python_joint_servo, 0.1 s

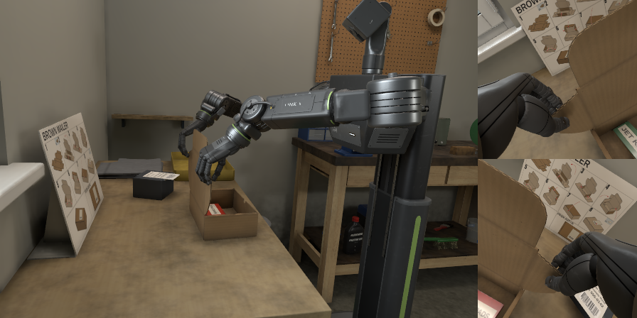R joints 67 36 -64 94 54 -67 53, 610 -94 986, -3 26 -97, 99 10 0, 6, tips 13 30 104, 18 50 105, 4 48 105, -11 47 102, -23 48 92. L joints 95 54 -103 106 60 -52 75, 582 186 985, 3 -26 -97, -100 -10 0, 7, tips 13 -30 104, 18 -49 105, 3 -50 106, -10 -48 102, -23 -49 92. Torso joints 730. Base. Camera 700 1028 1221, -21 -95 -21, -98 21 5
right.servo_j([1.173, 0.630, -1.122, 1.644, 0.937, -1.174, 0.925])
right.gripper.move(0.006)
right.move_thumb(0.013, 0.030, 0.104)
right.move_index(0.018, 0.050, 0.105)
right.move_middle(0.004, 0.048, 0.105)
right.move_ring(-0.011, 0.047, 0.102)
right.move_little(-0.023, 0.048, 0.092)
left.servo_j([1.654, 0.936, -1.792, 1.843, 1.043, -0.903, 1.311])
left.gripper.move(0.007)
left.move_thumb(0.013, -0.030, 0.104)
left.move_index(0.018, -0.049, 0.105)
left.move_middle(0.003, -0.050, 0.106)
left.move_ring(-0.010, -0.048, 0.102)
left.move_little(-0.023, -0.049, 0.092)
torso.move(0.730)
base.move(0.000, 0.000, 0.000)

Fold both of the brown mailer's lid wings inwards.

right.gripper.move(0.000)
right.move_thumb(0.013, 0.034, 0.104)
right.move_index(0.018, 0.046, 0.105)
right.move_middle(0.004, 0.043, 0.105)
right.move_ring(-0.011, 0.042, 0.102)
right.move_little(-0.023, 0.043, 0.092)
left.gripper.move(0.000)
left.move_thumb(0.013, -0.035, 0.104)
left.move_index(0.018, -0.043, 0.105)
left.move_middle(0.003, -0.044, 0.106)
left.move_ring(-0.010, -0.043, 0.102)
left.move_little(-0.023, -0.044, 0.092)
